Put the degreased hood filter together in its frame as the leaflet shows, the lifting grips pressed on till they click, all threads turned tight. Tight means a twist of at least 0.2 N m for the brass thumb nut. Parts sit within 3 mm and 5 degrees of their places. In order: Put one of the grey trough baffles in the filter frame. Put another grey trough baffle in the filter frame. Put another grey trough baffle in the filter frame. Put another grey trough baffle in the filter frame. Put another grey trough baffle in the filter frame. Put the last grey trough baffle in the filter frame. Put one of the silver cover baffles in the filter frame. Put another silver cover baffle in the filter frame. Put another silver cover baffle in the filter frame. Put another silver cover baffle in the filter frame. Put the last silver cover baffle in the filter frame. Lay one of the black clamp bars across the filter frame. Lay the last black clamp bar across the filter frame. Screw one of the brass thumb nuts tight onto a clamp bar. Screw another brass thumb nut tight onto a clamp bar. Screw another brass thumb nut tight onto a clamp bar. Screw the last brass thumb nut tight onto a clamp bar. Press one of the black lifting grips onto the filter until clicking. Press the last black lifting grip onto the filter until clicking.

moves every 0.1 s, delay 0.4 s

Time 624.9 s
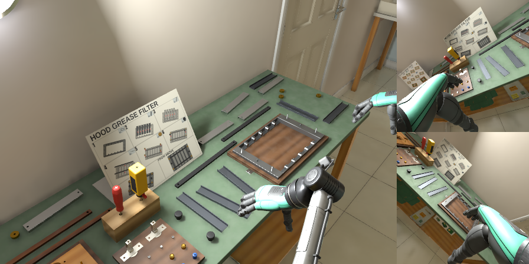C538 R641662471500600500417500555096t515488623i521606624m504606625r487607622l472604602e708679436 L544675390500600499583499445096t515512623i521394624m504394625r487393622l472396602e536652299

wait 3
R499501500500499500500
R498503500500498500500
R496504501499498500500
R495504501499497500500e498503503
R494505501499496500500e497503503
R494506500499496500500e498504503
R493507500499495500500e498503502
R491508500499494501500e497504503
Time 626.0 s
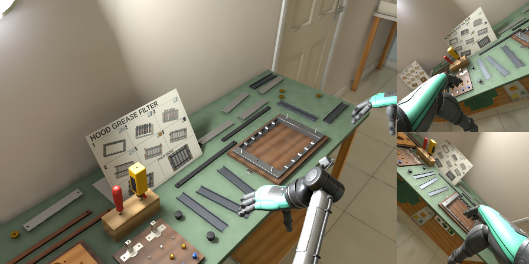C538 R641662471500600500416500554096t515488623i521606624m504606625r487607622l472604602e708679436 L544675390500600499583500445096t515512623i521394624m504394625r487393622l472396602e536652299

R490509501499494501500e495505503 Le499502501
R489510501499494500500e495505504 Le499501501
R488509500499493500500e495502503
R487510499499492500500e495503504 Le499500500
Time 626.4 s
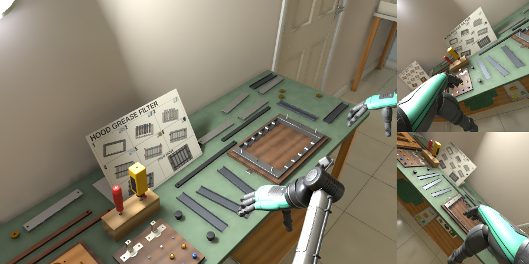C538 R638665472500600498412501548096t515488623i521606624m504606625r487607622l472604602e707680437 L544675390500600499583500445096t515512623i521394624m504394625r487393622l472396602e536652299

R486511499498491501500e494503503
R485510499499491501500e493503504 Le499500500
R484512499499491500500e492502504
R484510498500491501500e493503504 Le501496498
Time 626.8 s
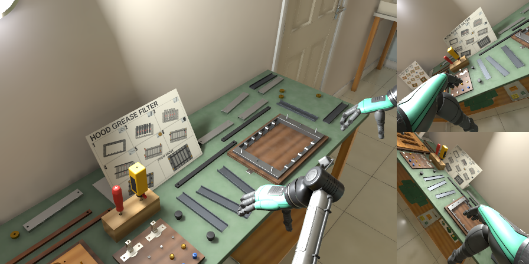C538 R633669472500600497408501540096t515488623i521606624m504606625r487607622l472604602e705682438 L544675391500600499583500445096t515512623i521394624m504394625r487393622l472396602e536652300

R484512498499491501500e492503504
R483511497500491501500e492502504
R483511497500490500500e492501504
R483510497500490500500e492500504
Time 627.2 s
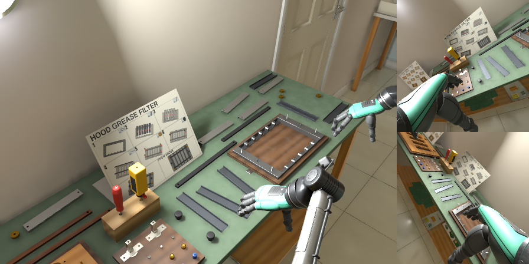C538 R627673471500600495404502528096t515488623i521606624m504606625r487607622l472604602e703683440 L544675390500600499583500445096t515512623i521394624m504394625r487393622l472396602e536652300

R484511497500491500500e493498504
R484511497500491501500e494500503
R485511497500491500500e494501503
R486509497501492501500e494500503
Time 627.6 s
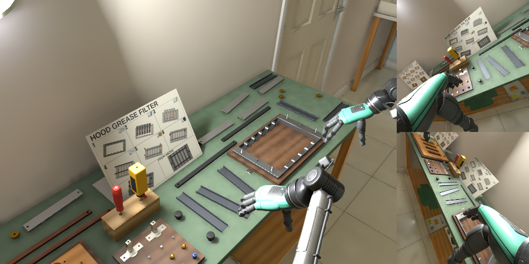C538 R620678470501600494401501514096t515488623i521606624m504606625r487607622l472604602e700683442 L544675390500600499583499445096t515512623i521394624m504394625r487393622l472396602e536651299

R487510497501492500500e496499502
R488511497501492500500e497497502
R489510498501492500500e497496502
R489511499501493501500e496499502
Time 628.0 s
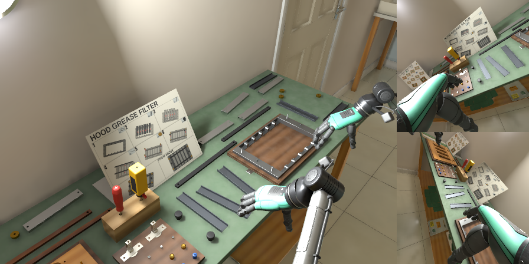C538 R614682469501600495400501501096t515488623i521606624m504606625r487607622l472604602e697683443 L544675390500600499583500445096t515512623i521394624m504394625r487393622l472396602e536651299

R490508500501494501500e497497502
R492510500501494500500e497498502
R494510500501495500500e498496502
R494509501501495500500e500496501
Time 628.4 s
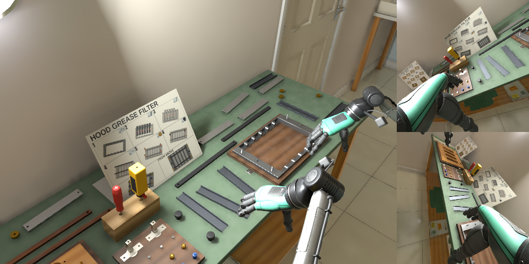C538 R609687468502600496401502490096t515488623i521606624m504606625r487607622l472604602e695681444 L544676390500600499583499445096t515512623i521394624m504394625r487393622l472396602e536652299

R495509501501496501500e500496500
R496509501500496501500e500498501
R497509501500496500500e500498501
R498507502501497500500e500497501
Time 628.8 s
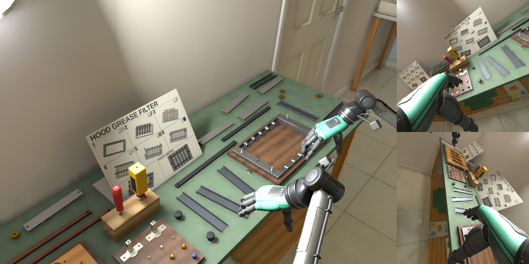C538 R605690468502600498402502481096t515488623i521606624m504606625r487607622l472604602e694680445 L544675390500600499583500445096t515512623i521394624m504394625r487393622l472396602e536652299

R498508502501497501500e501497500
R499508502501497501500e502498500
R499507502e501498501
R500506502500498500500e501499501
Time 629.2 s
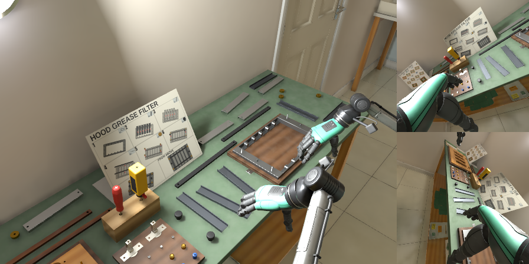C538 R603694469501600498403501475096t515488623i521606624m504606625r487607622l472604602e694679445 L544675390500600499583500445096t515512623i521394624m504394625r487393622l472396602e536651299

R500505502e501499501
R500505502500498501500e501499500
R500504502e502499500
R500504501e501499500
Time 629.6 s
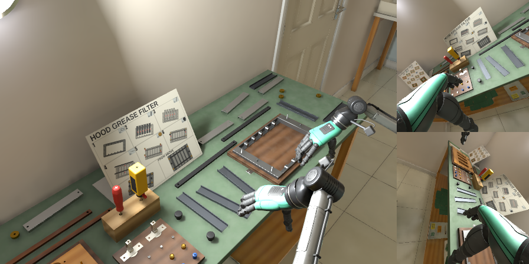C538 R603697470501600500404501472096t515488623i521606624m504606625r487607622l472604602e694679445 L544675390500600499583500445096t515512623i521394624m504394625r487393622l472396602e536651299

R500502501e501499501
R500502500500499500500e501500501
R500501500e501500501
hold
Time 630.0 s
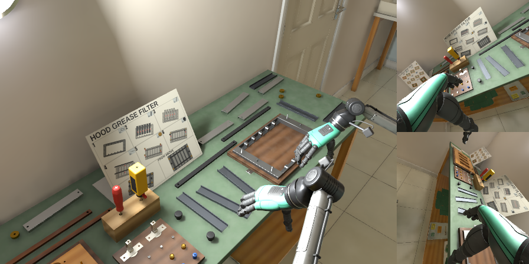C538 R602700471500600500405500469096t515488623i521606624m504606625r487607622l472604602e694678444 L544675390500600499583499445096t515512623i521394624m504394625r487393622l472396602e536651299

hold
hold
hold
Lr500501500
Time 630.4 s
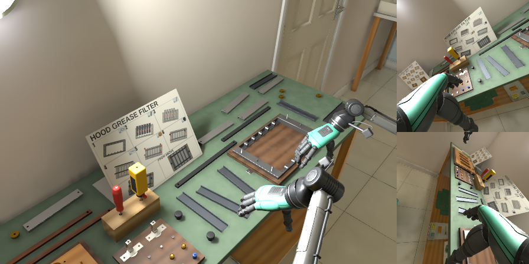C538 R602701471500600500405500468096t515488623i521606624m504606625r487607622l472604602e694678444 L544675390500600499583499445096t515512623i521394624m504394625r487393622l472396602e536651299

Li501500500m501500500r500518501l500506503
Li502500500r501548490l503533506
Li502500500m502500500r502561461l507559489
Lr502541450l507555460
Lr501515460l502527456
Lr501502482l501504472
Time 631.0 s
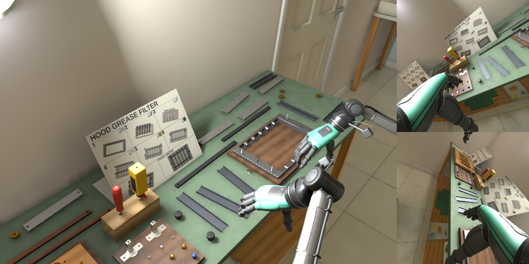C538 R602701471500600500405500468096t515488623i521606624m504606625r487607622l472604602e694678444 L544675390500600499583499445096t515512623i521394624m504394625r488399622l472397603e536651299

Ll500499490
L500500499t500498501i500505501m500502500r500500498l501500496
L499504497500503500500t500493501i500511501m500508500
L497510493500506500500t500489501i501514501m500512500
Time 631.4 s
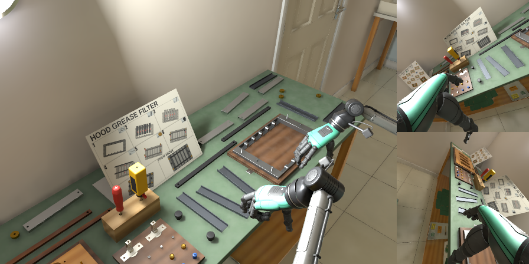C538 R602701471500600500405500468096t515488623i521606624m504606625r487607622l472604602e694678444 L544675390500600499583499445096t515512623i523394624m506394625r490459573l479463570e536651299

L492522486500512500500t500487501i501512500m500512500
L489533479500518500500t500488500i500511500m500512500
L485543473500524500500t500488500i500511500m500512500
L483549470500528500500t500488500i500511500m500512500
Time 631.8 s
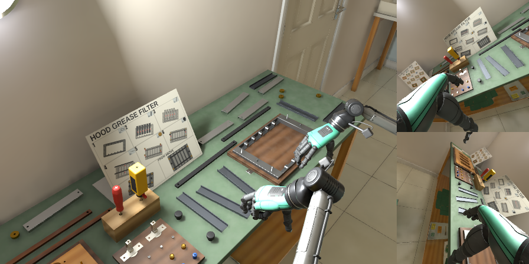C538 R602701471500600500405500468096t515488623i521606624m504606625r487607622l472604602e694678444 L544676390500600499583500444095t515509624i523401625m506397625r490460567l479461560e536652299

L483552468500529500500t500488500i500512500m500512500e499536442
L484552468500529500500t500490500i500512500m500512500e505533444
L485548471501527500500t500491500i500513500m500512500e509528454
L486542475500524499500t500491500i500506500m500512500e510522463
